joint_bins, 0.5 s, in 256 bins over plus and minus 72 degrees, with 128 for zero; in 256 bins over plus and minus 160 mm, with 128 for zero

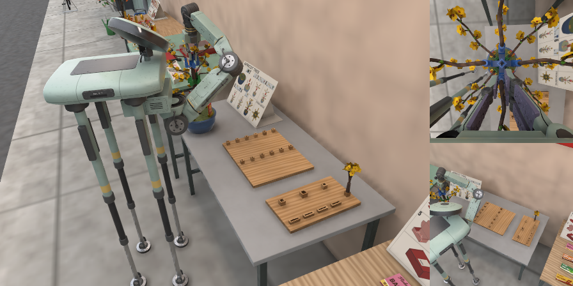R joints -10 123 -52 95 -52 107 21, 331 385 463, -7 19 -98, 97 25 -2, 11. Torso joints 601. Base. Camera 390 -1379 1070, 1 83 -56, 99 -6 -8

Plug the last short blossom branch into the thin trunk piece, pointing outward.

129 126 127 132 127 125 129 0 128 128 128 128
